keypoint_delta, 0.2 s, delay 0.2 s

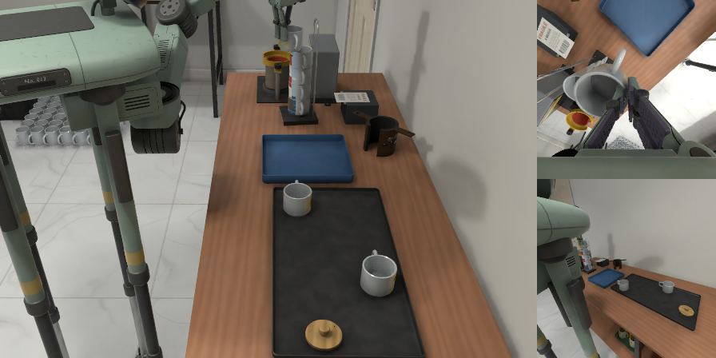R 48 539 1578, -1 100 0, -75 -1 -67, 4. Base. Camera 1674, 0 56 83, 100 -1 0

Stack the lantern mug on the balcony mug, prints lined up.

R533502571497500501502500509
